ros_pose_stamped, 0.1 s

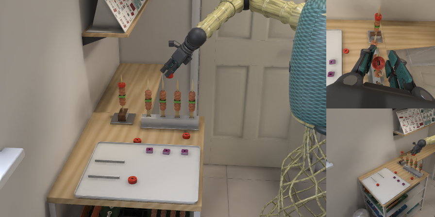R 745 -190 301, 60 -15 -78, -24 -97 0, 37. Base. Camera 287 1757 1049, 22 -88 -43, -97 -24 0
pose: {position: {x: 0.7451, y: -0.1902, z: 0.3012}, orientation: {x: 0.937, y: -0.115, z: 0.327, w: 0.038}}
gripper: {position: 0.0367}
base: {forward: 0.0000, left: 0.0000, turn_left: 0.000}

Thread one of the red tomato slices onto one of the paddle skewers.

pose: {position: {x: 0.7386, y: -0.1934, z: 0.2988}, orientation: {x: 0.939, y: -0.113, z: 0.323, w: 0.037}}
gripper: {position: 0.0270}
